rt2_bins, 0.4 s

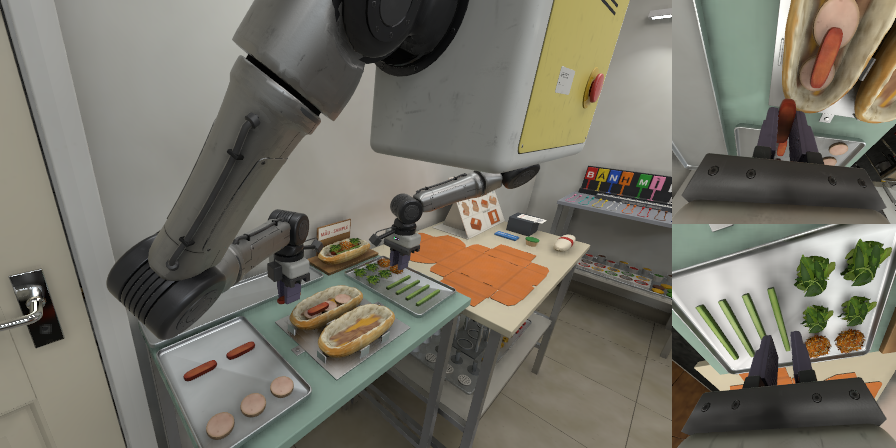R 294 -258 75, 0 0 -100, 100 -3 0, 20. L 345 105 85, 0 0 -100, -100 0 0, 17. Camera -201 462 514, 69 -63 -35, -66 -75 4

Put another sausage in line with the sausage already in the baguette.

0 128 128 128 128 128 128 202 110 58 126 128 128 128 215
